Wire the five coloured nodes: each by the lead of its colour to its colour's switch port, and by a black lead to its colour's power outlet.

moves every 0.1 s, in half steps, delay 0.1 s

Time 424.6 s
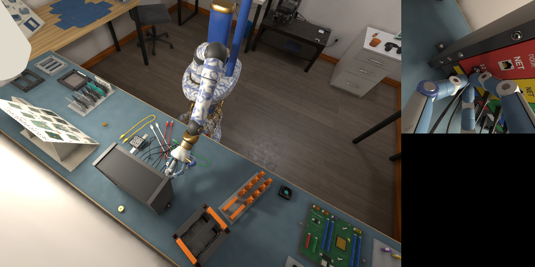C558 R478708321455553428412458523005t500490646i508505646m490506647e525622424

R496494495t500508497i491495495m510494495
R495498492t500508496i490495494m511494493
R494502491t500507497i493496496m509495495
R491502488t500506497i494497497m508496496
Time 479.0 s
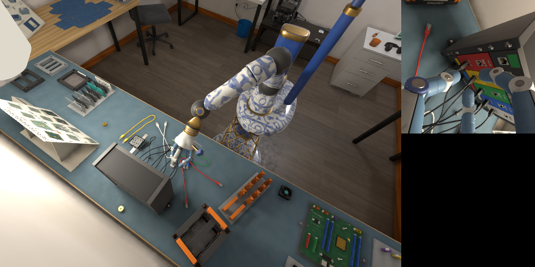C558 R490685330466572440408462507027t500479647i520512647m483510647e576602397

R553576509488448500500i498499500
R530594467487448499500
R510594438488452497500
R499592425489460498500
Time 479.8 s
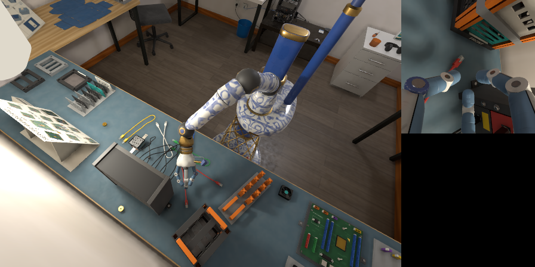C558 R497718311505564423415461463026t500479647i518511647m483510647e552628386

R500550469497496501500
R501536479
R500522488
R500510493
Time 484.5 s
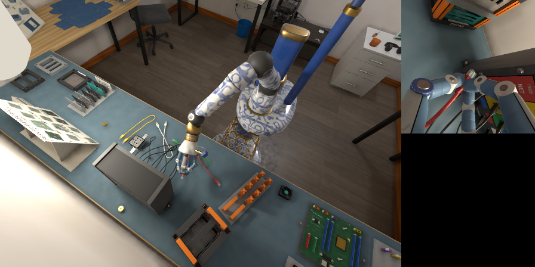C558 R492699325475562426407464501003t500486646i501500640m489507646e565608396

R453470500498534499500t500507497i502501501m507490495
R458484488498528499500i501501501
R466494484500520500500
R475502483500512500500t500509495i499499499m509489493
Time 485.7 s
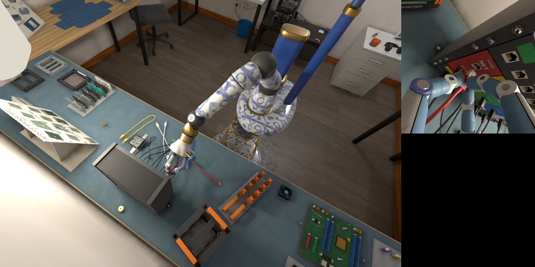C558 R479695322457562434410465526007t500486646i505503643m488507646e565610393

R499498497503498499500
R494496491513496498500e504508486
R489496487517494499500e505514477
R492496486515494498500
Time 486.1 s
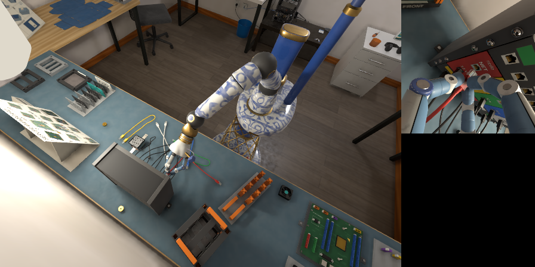C558 R478694321459566437409465522008t500485646i506504643m488507646e566611391

R495496492513496498500
R498498496
R498498499
hold
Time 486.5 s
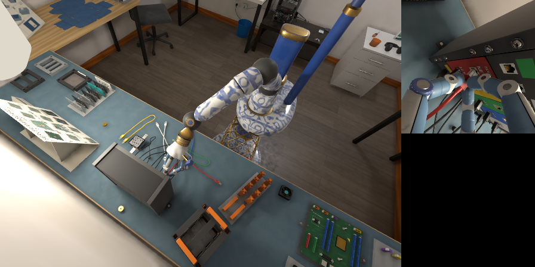C558 R477694320461571441408464517008t500485646i506504643m488507646e566613388

hold
hold
hold
hold
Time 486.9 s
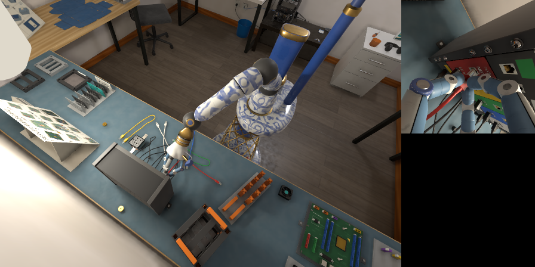C558 R477694320461571441408464517008t500485646i506504643m488507646e566613388

hold
R499500497503498495500
R499500497507498493500
R499500497508498495500
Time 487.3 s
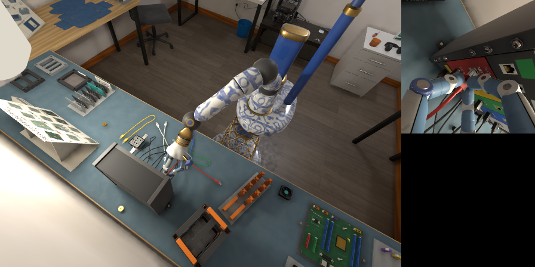C558 R477694320463572441407466516008t500485646i506504643m488507646e566614387

R500500500504500498500
hold
hold
hold
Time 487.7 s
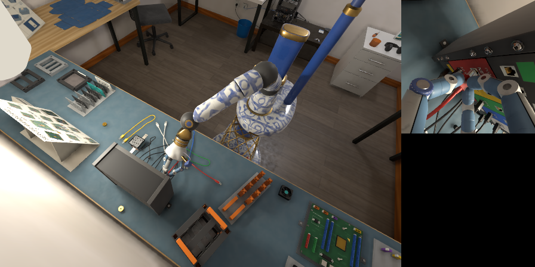C558 R477694320464574443407467515008t500485646i506504643m488507646e566615386

R500498500
hold
R500498500502500501500
R499498497
hold
R497500498
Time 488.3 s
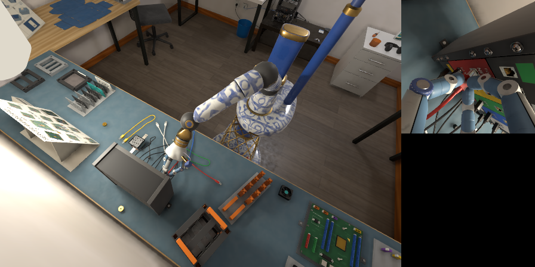C558 R477694319464575444407466515008t500485646i506504643m488507646e567615385

R497500498
R498500496
Rt500506497i499499499m505493496
Rt500507496i497498498m507492495
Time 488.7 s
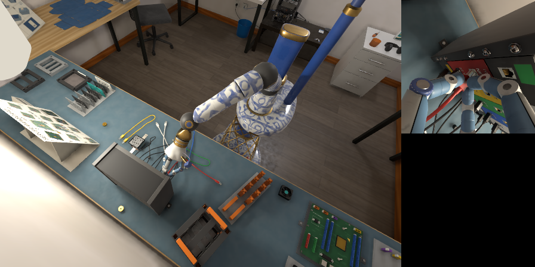C558 R477694319464575444407467515008t500485646i506504643m487507646e566615385

Rt500508496i496497497m509491494
Rt500509496i495497498m511491494
Rt500511495i493496496m513490492
R500502500i494496496
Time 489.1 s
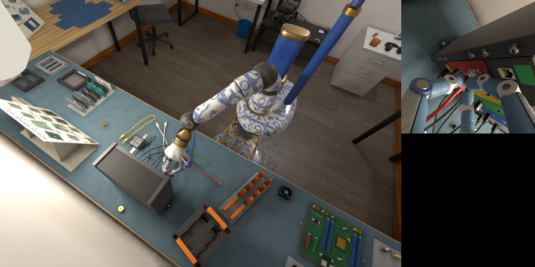C558 R477694319464575444407466515006t500486645i504502642m487506646e566615385

R499502502
Ri496497498m513489492
R497500501t500509496i499500500m510489494
R498500499t500507497i502501502m506491496
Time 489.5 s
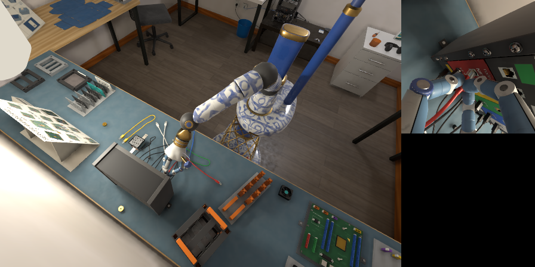C558 R476694319464575444407466515003t500486645i500500640m488507646e566615385

R498500496
Rt500509496i501500500m508490494
R498500496t500510495i498499498m510490493
Rt500511494i496498497m512489491
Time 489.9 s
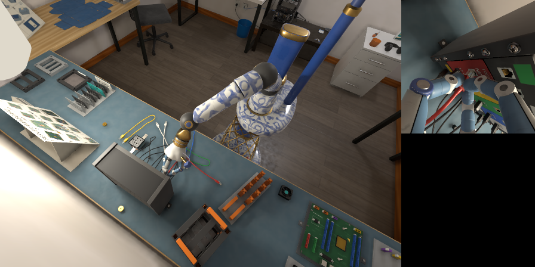C558 R476694319464575444407467515004t500486646i501501640m488506646e566616385

Rm512489492
Ri498499499
hold
R500502500
R504502505
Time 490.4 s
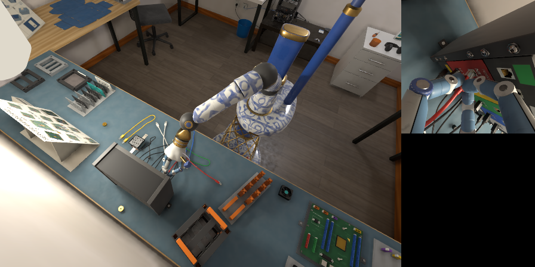C558 R476694319464575444407467515003t500486645i500500639m488507646e566615385

R503502507
Rt500509496i500499500m509490494
Rt500507497i502501501m506492495
hold
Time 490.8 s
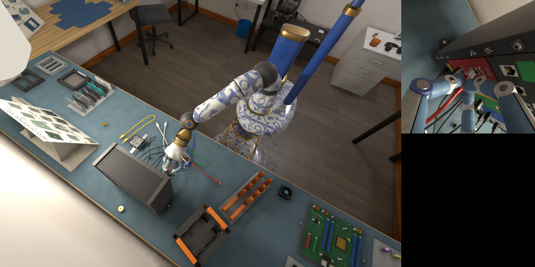C558 R477694320464575444407466515003t500486646i500500640m488507646e566615386

R502498501
Rm507492496
Rt500505497i502501501m504493497
Rt500504498i503502502m503495498
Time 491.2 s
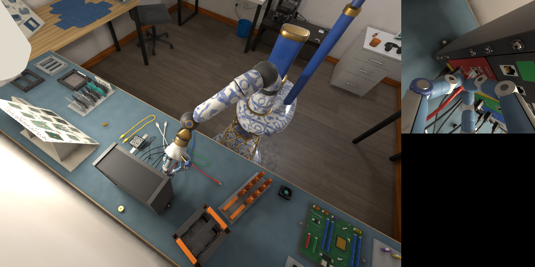C558 R477694320464575444407466515004t500486646i502501640m488507646e567615386

Ri502501501m504494497
Rt500506497i501500500m506493496
R500500500500502500500t500507497i498499499m507492495
R502500501497504501500
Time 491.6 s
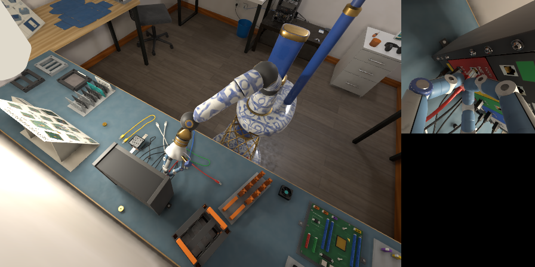C558 R477694320464575444407466515005t500486645i502501640m488507646e567615386

R503498499497506501500t500508497i500500501m508492496
R502498501
hold
hold
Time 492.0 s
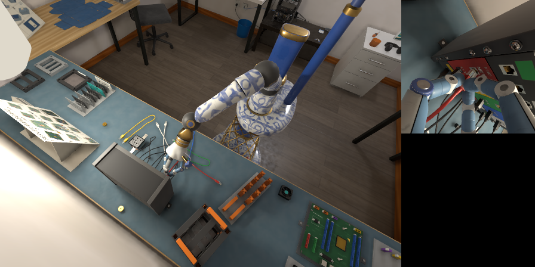C558 R477694320462574444408466518004t500486646i502501641m488508646e567614386

hold
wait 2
R499498497499500502500t500507497i499500500m507491495
hold
hold
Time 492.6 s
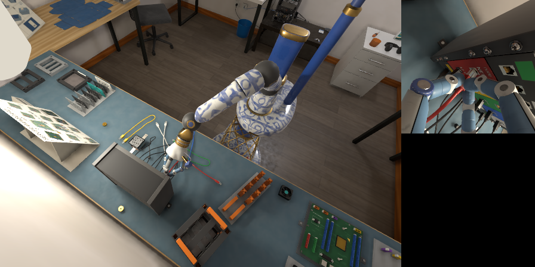C558 R477694320462573444408466518004t500486646i502501641m488508647e567614386

hold
R500502500
R497502501
hold
Rt500506497i500500499m506491495
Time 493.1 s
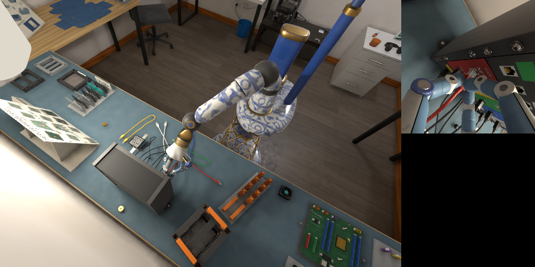C558 R477694320462573444408466518004t500486646i502501641m488507647e567614386

hold
hold
Rt500505498i505503503m503494498
Rm503494497
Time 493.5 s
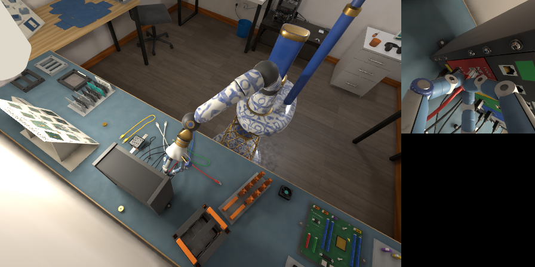C558 R477694320462573444408466518004t500486646i501501640m488507646e567614386

Rt500504498i503502502
R501500498t500505497i500501500m505493496
Rt500507497i499500500m507492496
R499500497i498499499m508492495
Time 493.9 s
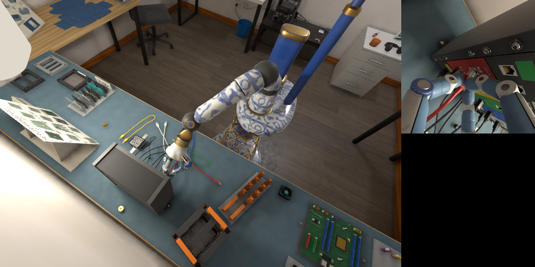C558 R477694319462573444408466518006t500486646i503502641m488507646e567614386

Rt500508497
R499500497i499499500m508491495
Rt500505498i504502503m504494498
hold
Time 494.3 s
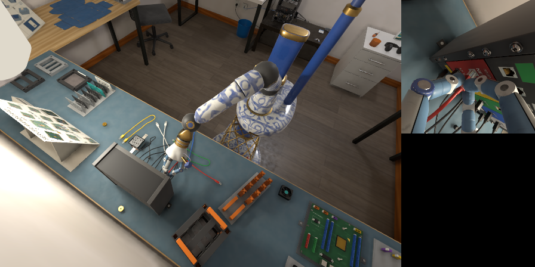C558 R477694319462573444408466518004t500486646i501501640m488508646e567615386

Ri502502502m504493497
Ri501501501m506492496
Rt501506497i499500500m508491495
R498500499
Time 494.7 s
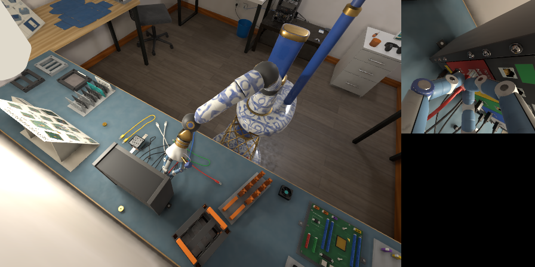C558 R477694319462573444408466518005t500486646i502501641m487508647e567615386

R498500499497500501500i500501500m507492495
R498500496496500502500
R498498496496500502500i501501501m506492496
R499498494496500502500t501507496i501500500m507492495
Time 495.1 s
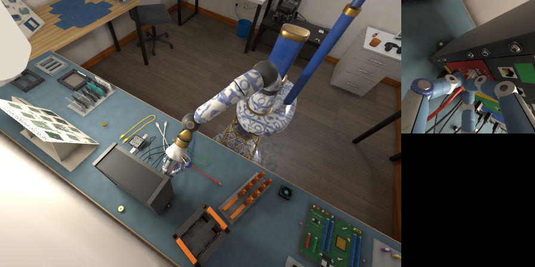C558 R476694319461572443408465519004t500486646i501501641m488507646e566614386

R497500493496500502500t501509496i498499499m510490494
R496500495496500502500t501511495i496497498m512490492
Ri496497498m513489492
Ri497498498
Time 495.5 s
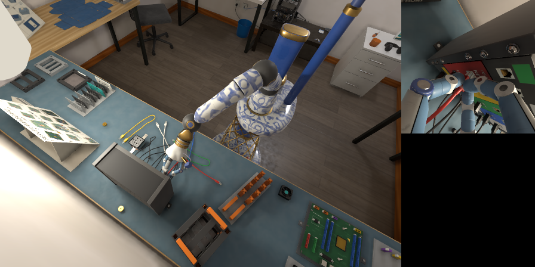C558 R476694318460570441409464520003t500486646i500500640m488507646e566614387

hold
hold
R498502496497500501500
R498502496496500502500
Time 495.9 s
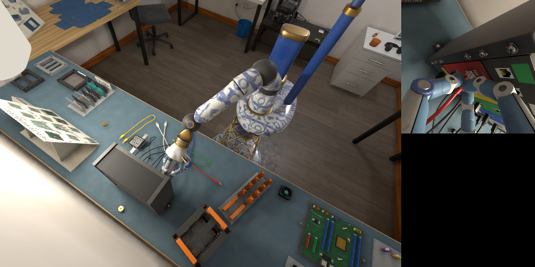C558 R476694318460570441409464520003t500486646i500500640m488506646e565614388

R498502496496500502500
R497502493496500502500i498499499m512490493
hold
hold
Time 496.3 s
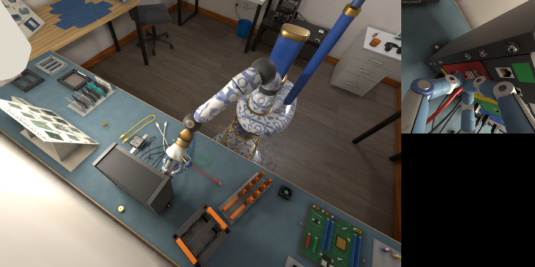C558 R476694318459567439409463521003t500486646i500500640m488506646e565614389

hold
R499500497t500508496i499499499m510492494
R501500498t500503499i499500500m504497498
R502500501t500499500i501500500m499500500
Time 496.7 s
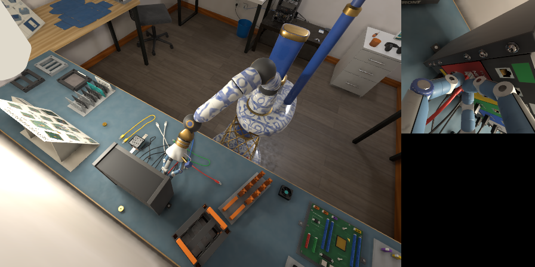C558 R476694318459567439409463521004t500486646i500500640m488507646e565613389

R504500505497500501500t500499500i501501500m499500500
R506506509492498505500t500498500i502501500m498500500
R509510515485494509500t500498499i503502500m498500499
R510516518481494512500t500496500i504502501m496501500
